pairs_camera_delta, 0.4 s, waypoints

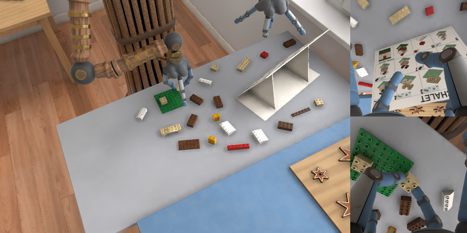R 20 -159 1535, 10 59 80, 97 -22 5, 26, tips 0 -24 178, 127 0 171, 0 22 178, -128 0 171. L 414 -389 1355, 10 59 80, 40 -76 51, 44, tips 0 32 178, 143 0 160, 0 -32 179, -146 0 158. Base. Camera 1197, -9 -58 -81

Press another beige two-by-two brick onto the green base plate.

R: position x=-22 y=+41 z=-17 rotation rx=-0.9 ry=-5.9 rz=-8.0 grip=-15 thumb thumb_x=+0 thumb_y=+12 thumb_z=-7 index index_x=-11 index_y=+0 index_z=+6 middle middle_x=+0 middle_y=-18 middle_z=-10 ring ring_x=+11 ring_y=+0 ring_z=+6 | L: position x=+0 y=+0 z=+0 rotation rx=+0.0 ry=+0.0 rz=+0.0 grip=+1 thumb thumb_x=+0 thumb_y=+0 thumb_z=+0 index index_x=+3 index_y=+0 index_z=-3 middle middle_x=+0 middle_y=+0 middle_z=+0 ring ring_x=+0 ring_y=+0 ring_z=-1 | base forward=+0 left=+0 turn_left=+0.0
